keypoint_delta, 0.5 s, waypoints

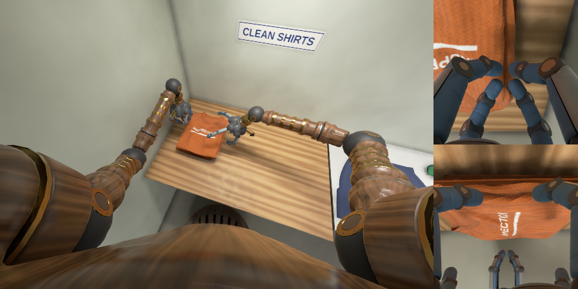R 56 792 539, -50 85 18, -80 -38 -47, 173, tips 0 -54 176, 60 0 179, 0 139 161, -137 0 162. L -225 788 636, 0 100 0, -89 0 -46, 19, tips 0 19 179, 20 0 178, 0 -19 178, -19 0 179. Base. Head 5 60. Camera 1734, 0 87 50, 100 0 0

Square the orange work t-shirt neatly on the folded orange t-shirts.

R500520501504501503497497499t500499500i499500500m500500500r499500499 L500500500496500498504500502t500500501i500500500m500499500r500500500 B500500500
